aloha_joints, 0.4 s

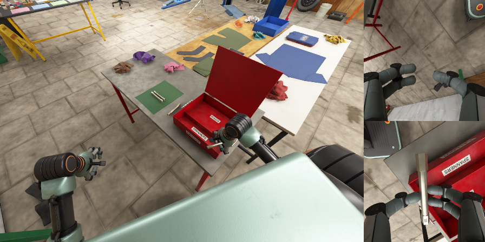R joints -20 32 132 28 -96 23, 346 -307 1012, 17 0 -98, 98 -4 17, 11, tips 0 -15 129, 12 13 131, -12 13 131. L joints -7 11 127 10 -98 -13, 442 269 1041, 37 -1 -93, -87 34 -35, 27, tips 0 23 130, 12 -22 131, -12 -22 131. Torso joints 896. Base. Head -20 54. Camera 125 -21 1647, 54 -20 -81, -34 -94 0
[-0.114, 0.190, 2.218, 0.172, -1.709, -0.235, 0.22, 0.000, 0.023, 0.130, 0.012, -0.022, 0.131, -0.012, -0.022, 0.131, -0.345, 0.566, 2.299, 0.485, -1.683, 0.405, 0.08, 0.000, -0.015, 0.129, 0.012, 0.013, 0.131, -0.012, 0.013, 0.131, 0.896, 0.000, 0.000, 0.000, -0.352, 0.950]

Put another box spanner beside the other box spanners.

[-0.103, 0.195, 2.200, 0.179, -1.705, -0.234, 0.22, 0.000, 0.023, 0.130, 0.012, -0.022, 0.131, -0.012, -0.022, 0.131, -0.326, 0.539, 2.287, 0.470, -1.703, 0.384, 0.00, 0.000, -0.012, 0.126, 0.012, 0.010, 0.130, -0.012, 0.010, 0.130, 0.896, 0.026, 0.009, -0.007, -0.354, 0.949]
